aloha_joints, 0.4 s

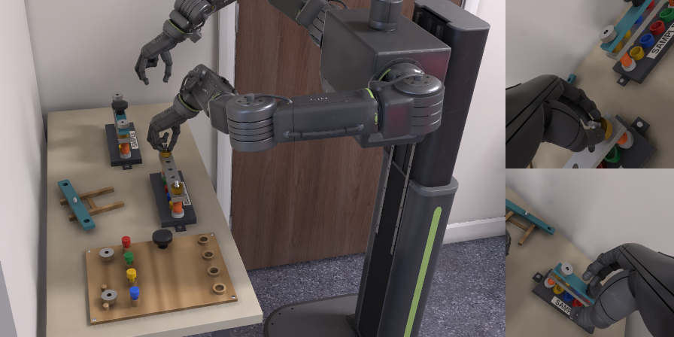R joints 125 75 -123 122 -111 61 -129, 492 -310 214, 1 0 -100, 100 1 1, 35, tips 13 16 105, 19 63 105, 5 63 105, -8 34 55, -18 33 50. L joints 83 -5 -99 84 47 -74 83, 493 -173 97, 0 0 -100, -97 26 0, 11, tips 13 -28 105, 20 -51 105, 5 -51 104, -8 -34 56, -18 -33 50. Torso joints 707. Base. Camera 666 1125 856, -25 -81 -53, -96 27 4
[1.456, -0.091, -1.719, 1.459, 0.820, -1.289, 1.453, 0.13, 0.013, -0.028, 0.105, 0.020, -0.051, 0.105, 0.005, -0.051, 0.104, -0.008, -0.034, 0.056, -0.018, -0.033, 0.050, 2.182, 1.316, -2.146, 2.122, -1.934, 1.059, -2.243, 0.43, 0.013, 0.016, 0.105, 0.019, 0.063, 0.105, 0.005, 0.063, 0.105, -0.008, 0.034, 0.055, -0.018, 0.033, 0.050, 0.707, 0.000, 0.000, 0.000]

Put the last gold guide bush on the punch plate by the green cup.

[1.388, -0.096, -1.702, 1.425, 0.765, -1.287, 1.425, 0.16, 0.013, -0.027, 0.105, 0.020, -0.052, 0.106, 0.005, -0.052, 0.105, -0.008, -0.033, 0.056, -0.017, -0.032, 0.051, 2.179, 1.310, -2.147, 2.110, -1.928, 1.052, -2.249, 0.43, 0.013, 0.015, 0.105, 0.019, 0.063, 0.105, 0.005, 0.063, 0.105, -0.008, 0.034, 0.055, -0.018, 0.033, 0.050, 0.706, 0.000, 0.000, 0.000]
